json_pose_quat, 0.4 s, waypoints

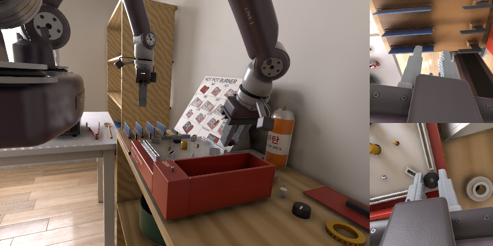R 499 -54 106, 5 47 -88, 100 -7 2, 24. L 349 301 151, -1 0 -100, -26 -97 0, 30. Base. Camera 158 -492 262, 41 88 -22, 91 -41 7
{"right": {"position": [0.499, -0.054, 0.106], "rotation": [0.161, -0.708, -0.662, -0.185], "gripper": 0.024}, "left": {"position": [0.349, 0.301, 0.151], "rotation": [0.001, -0.992, 0.129, 0.005], "gripper": 0.030}, "base": [0.000, 0.000, 0.000]}

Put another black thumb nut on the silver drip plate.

{"right": {"position": [0.413, -0.036, 0.111], "rotation": [0.205, -0.530, -0.811, -0.136], "gripper": 0.018}, "left": {"position": [0.348, 0.301, 0.151], "rotation": [0.002, -0.992, 0.129, 0.004]}}
